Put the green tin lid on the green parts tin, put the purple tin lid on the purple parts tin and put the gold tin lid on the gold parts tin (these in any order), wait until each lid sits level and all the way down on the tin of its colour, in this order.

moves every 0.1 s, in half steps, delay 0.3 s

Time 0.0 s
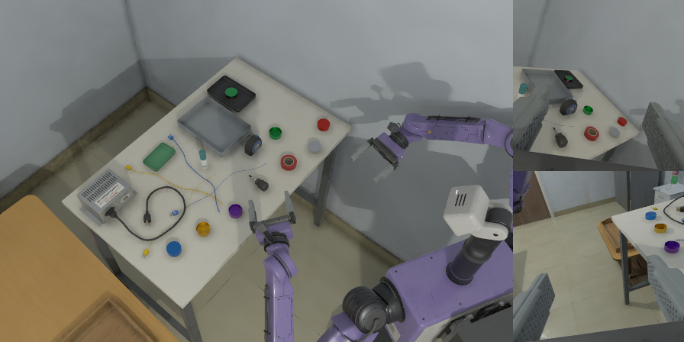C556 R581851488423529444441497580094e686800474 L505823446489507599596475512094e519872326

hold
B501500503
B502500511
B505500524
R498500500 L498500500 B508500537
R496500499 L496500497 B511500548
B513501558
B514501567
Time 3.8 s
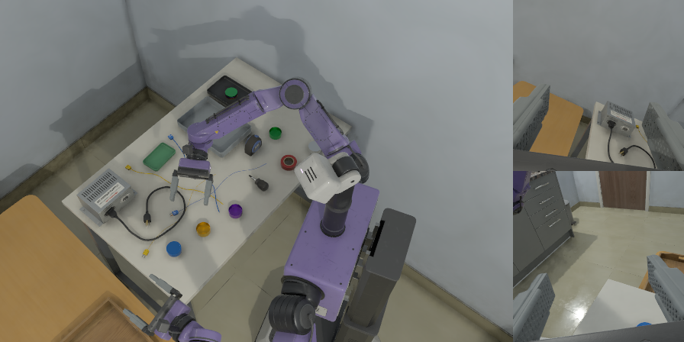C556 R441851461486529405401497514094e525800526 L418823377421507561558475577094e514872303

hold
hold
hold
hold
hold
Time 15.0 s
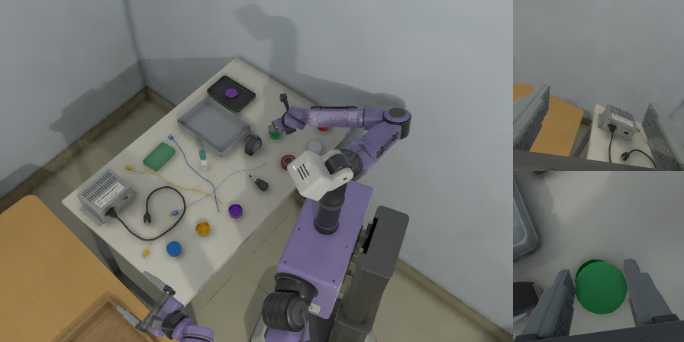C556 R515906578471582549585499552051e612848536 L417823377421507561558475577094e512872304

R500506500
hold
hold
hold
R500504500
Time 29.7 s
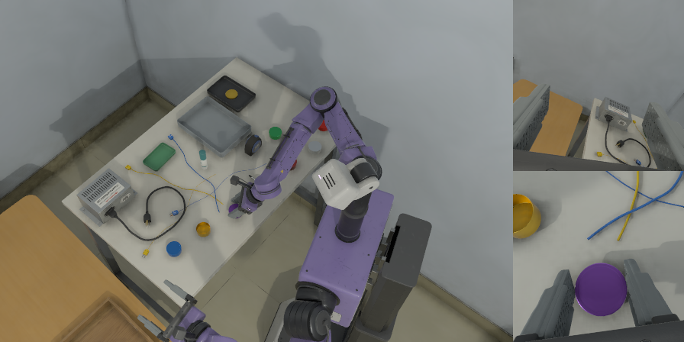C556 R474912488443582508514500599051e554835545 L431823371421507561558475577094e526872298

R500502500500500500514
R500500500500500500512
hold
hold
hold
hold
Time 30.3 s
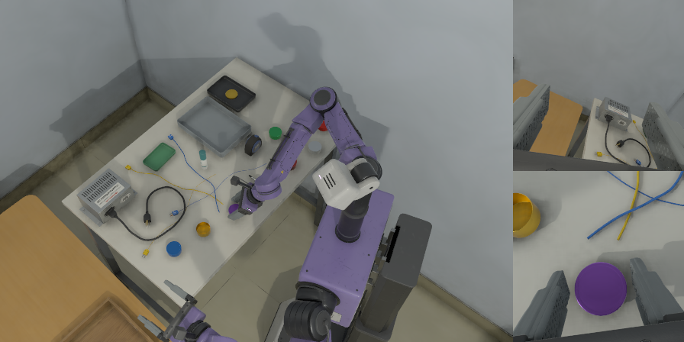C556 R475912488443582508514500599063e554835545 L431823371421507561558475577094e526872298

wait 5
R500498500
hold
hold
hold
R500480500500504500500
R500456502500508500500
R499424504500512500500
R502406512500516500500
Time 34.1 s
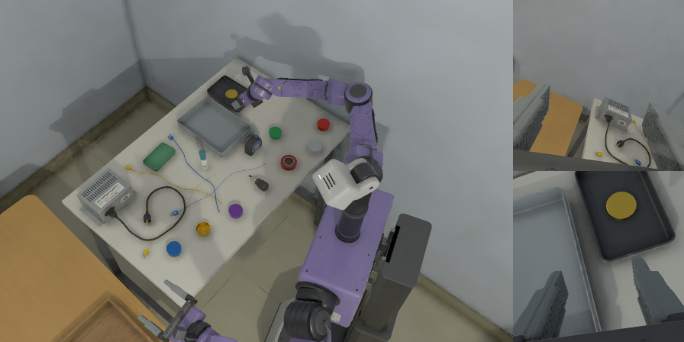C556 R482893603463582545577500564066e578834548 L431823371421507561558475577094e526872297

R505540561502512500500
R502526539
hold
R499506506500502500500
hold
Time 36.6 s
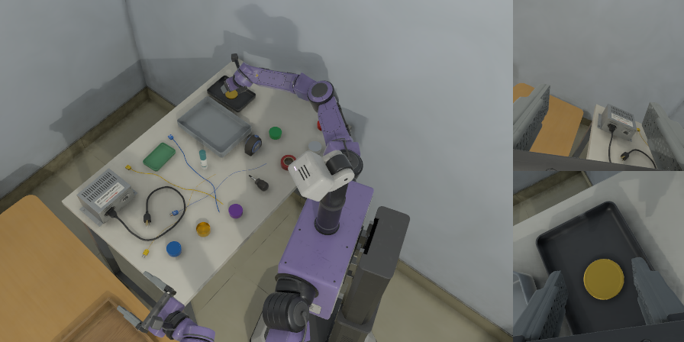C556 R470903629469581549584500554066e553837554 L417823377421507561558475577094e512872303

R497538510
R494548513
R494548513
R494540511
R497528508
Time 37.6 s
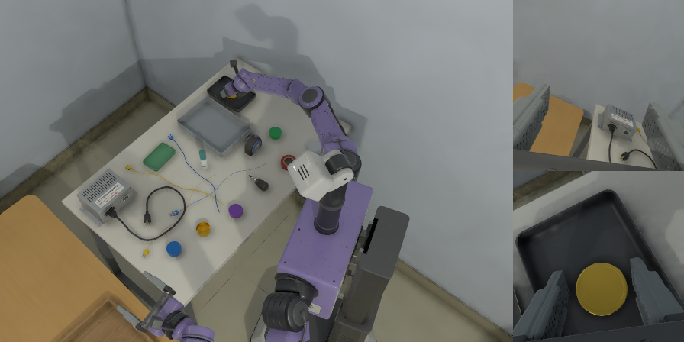C556 R469914632469581549584500554063e546843552 L417823377421507561558475577094e512872303

R500500500500500500460
R500500500500500500460
R500500500500500500490
R500500500500500500490
R500500500500500500490
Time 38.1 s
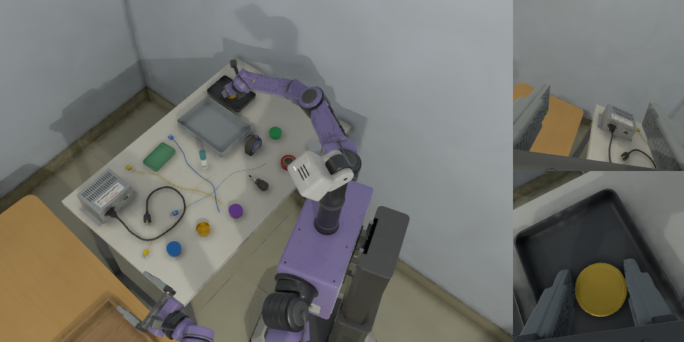C556 R469914632469581549584500554051e546843552 L417823377421507561558475577094e512872303

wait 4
R500478500500496500500
R498454498500492500500
R499420494500484500500
R499402482500480500500
R496402447500476500500
R496418408500472500500
R495446374500472500500
R494470355498470500500
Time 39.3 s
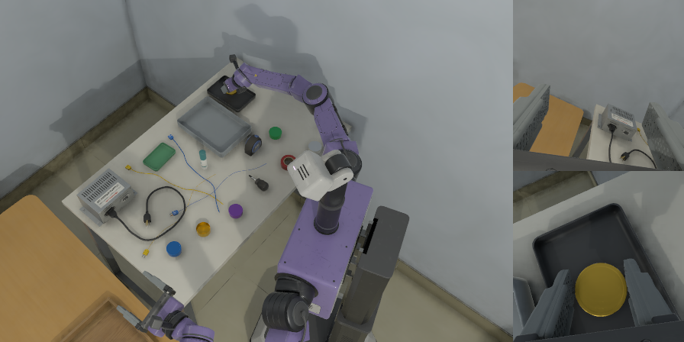C556 R468903630465581547580500560051e553837554 L417823377421507561558475577094e512872303

R493488345498470500500
R494498341498470500500
R494502341498470500500
R494502339498470500500
R494500339498470500500
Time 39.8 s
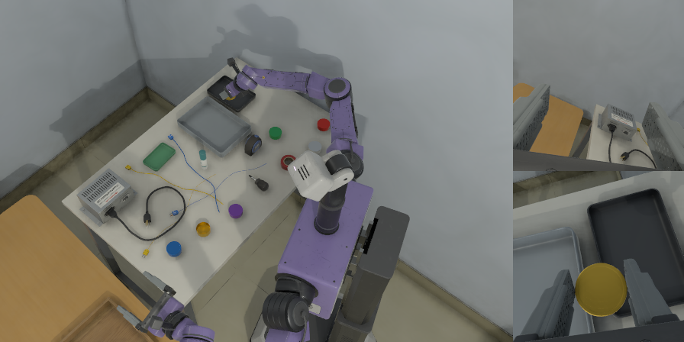C556 R467894606456581540567500574051e570835554 L417823377421507561558475577094e512872303

R494502339498470500500
R494502341500468500500
R496504342498470500500
R496502340498468500500
R496502340498470500500
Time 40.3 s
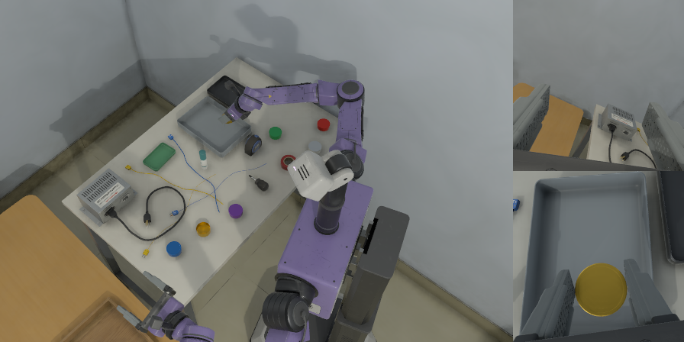C556 R466893575449581530551500586051e578837553 L417823377421507561558475577094e512872303

R494500339500470498500
R494502339500470498500
R494502341500470500500
R498502342498470500500e453488505
R498502342498470500500
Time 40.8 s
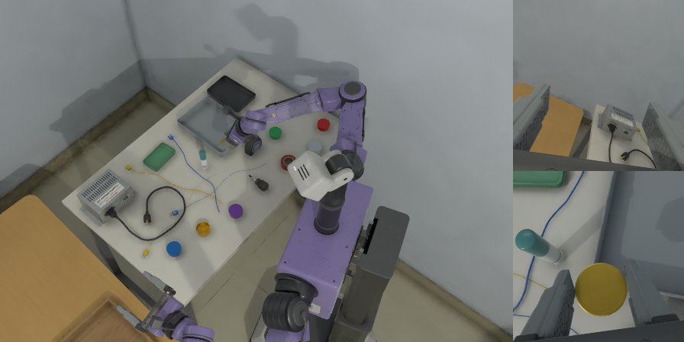C556 R466893544445581519533500595051e576836553 L417823377421507561558475577094e512872303

R498500342498470500500
R496502342500468500500
R498506344500470500500
R498516352498472500500
R498524366498474500500
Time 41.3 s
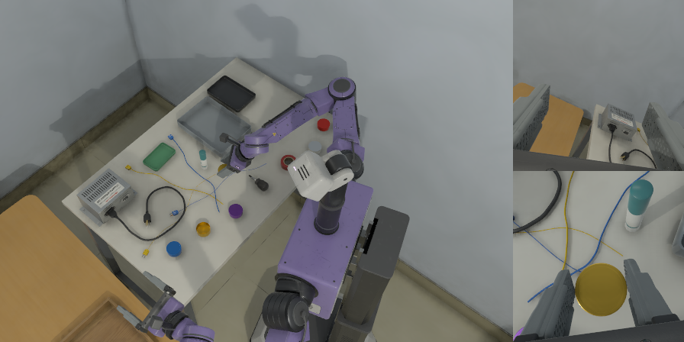C556 R465894514442581508513500599051e564832554 L417823377421507561558475577094e512872303

R499532389498476500500
R499536411498480500500
R500534433500484500500
R499528451
R501516470500494502500
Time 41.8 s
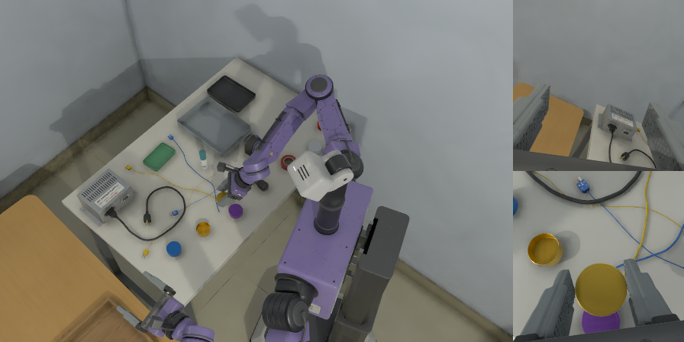C556 R464897487442581497495500600051e545829551 L417823377421507561558475577094e512872303

hold
hold
hold
hold
hold
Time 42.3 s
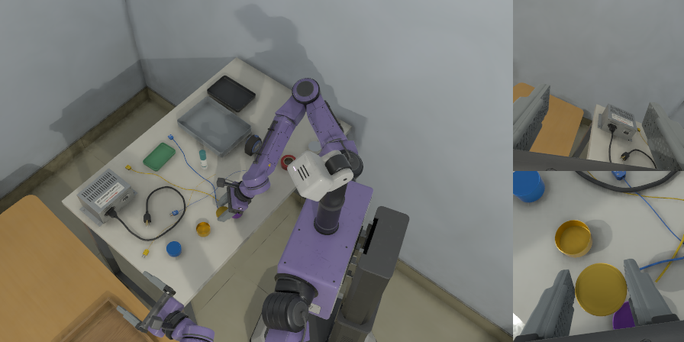C556 R464902479442581494489500599051e539830549 L417823377421507561558475577094e512872303

R485502494
R468504485
R444508471e437506474
R425510462e423510464
R420514457
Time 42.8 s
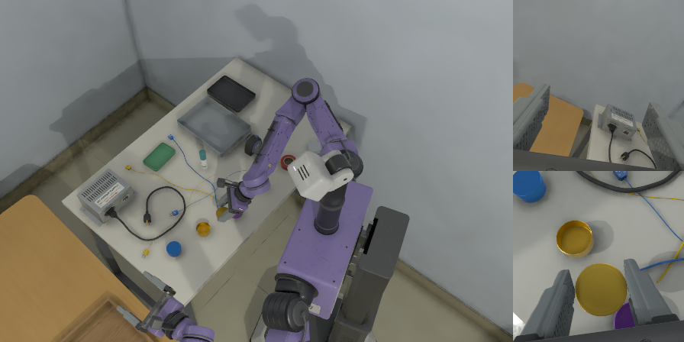C556 R463902478442581494489500599051e537830549 L417823377421507561558475577094e512872303

R425518460
R442524469
R461528480
R479528489
R492522497
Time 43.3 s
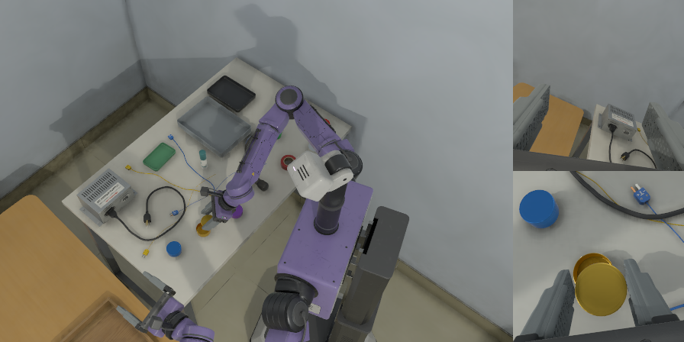C556 R449905471442581494489500599051e523832541 L417823377421507561558475577094e512872303

R498514500
R500506500
hold
hold
R500506500
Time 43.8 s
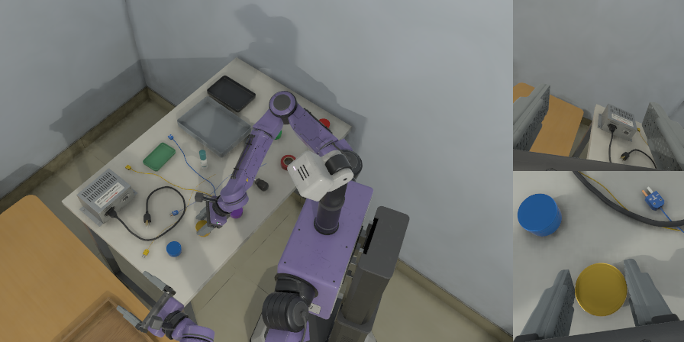C556 R446909469442581494489500599051e520834540 L417823377421507561558475577094e512872303

R500510500
R500514500
R500516500
R500516500
R502516500
hold
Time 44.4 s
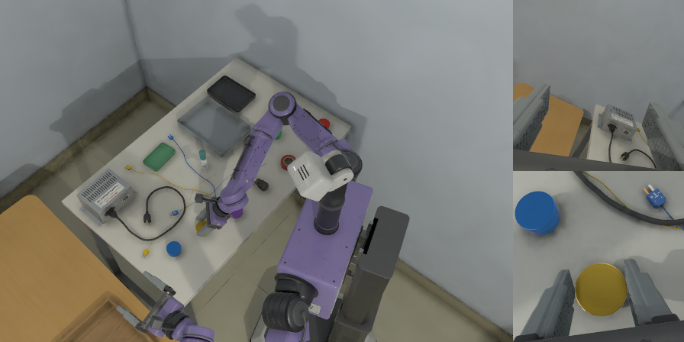C556 R446911469441581494489500599051e519835539 L417823377421507561558475577094e512872303

hold
hold
hold
R500500500500500500500
hold
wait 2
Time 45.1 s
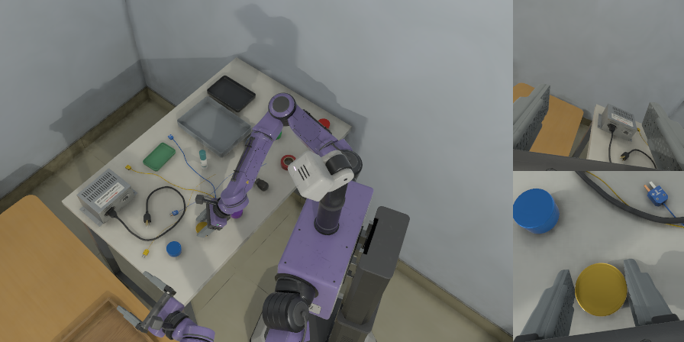C556 R446912469441580494489500599051e519836539 L417823377421507561558475577094e512872303

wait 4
R500500500500500500514
R500500500500500500512
hold
hold
R500496500
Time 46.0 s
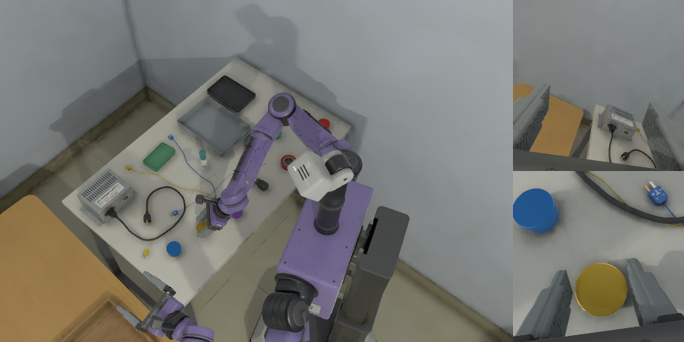C556 R446912469441580494489500599063e519836539 L417823377421507561558475577094e512872303

R502484500500500498500
R502466500500500498511
R508438501
R516416502500500498514
R532402505
R546400505500500500509
R554408504
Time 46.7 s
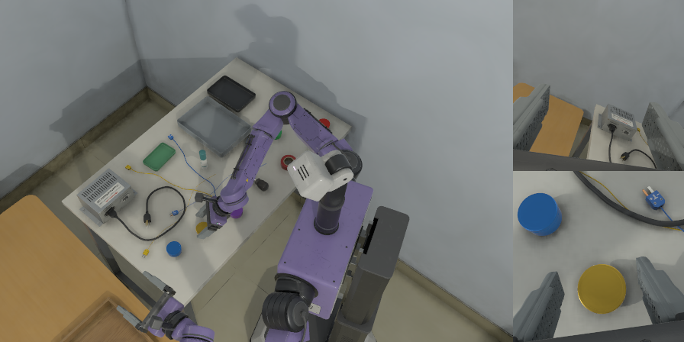C556 R447906469442581494489500599085e521832540 L417823377421507561558475577094e512872303

R554420504
R546436505
R536450503
R522470503
hold
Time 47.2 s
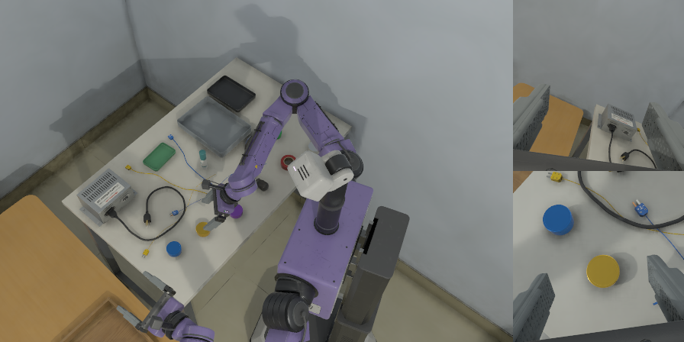C556 R456888470441581493489500599094e530822544 L417823377421507561558475577094e512872303

hold
hold
hold
hold
hold
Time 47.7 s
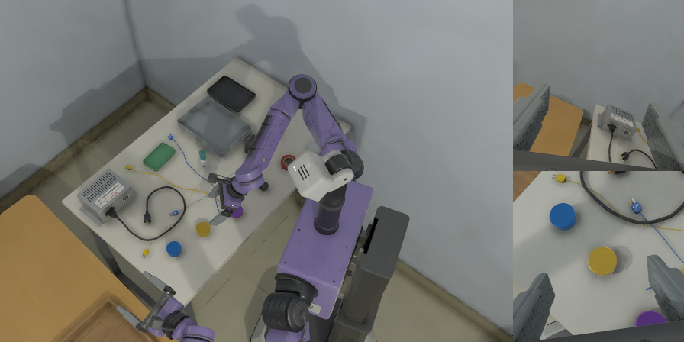C556 R459883471442581494489500599094e533821545 L417823377421507561558475577094e512872303

hold
hold
hold
hold
hold
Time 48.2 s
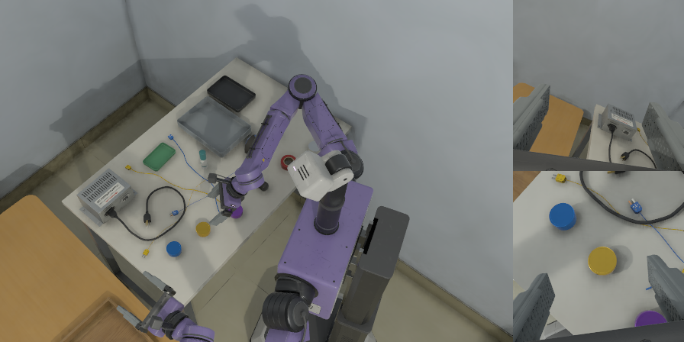C556 R459883471442581494489500599094e533821545 L417823377421507561558475577094e512872303

hold
hold
hold
hold
hold
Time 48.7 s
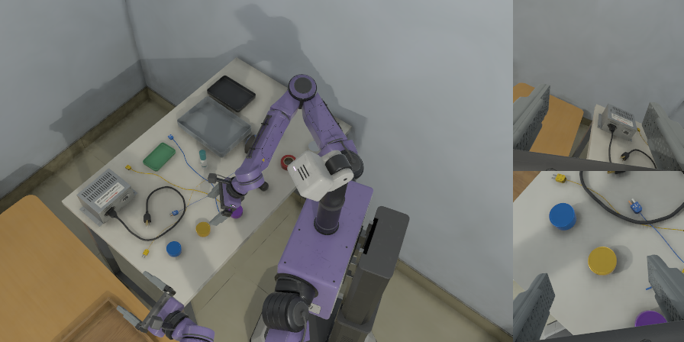C556 R459883471442581494489500599094e533821545 L417823377421507561558475577094e512872303

hold
hold
hold
hold
hold
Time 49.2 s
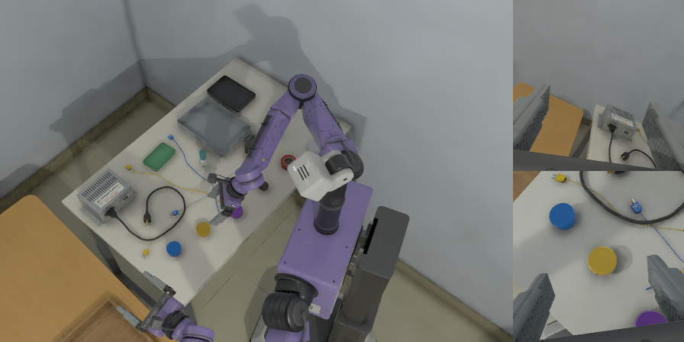C556 R459883471442581494489500599094e533821545 L417823377421507561558475577094e512872303

done
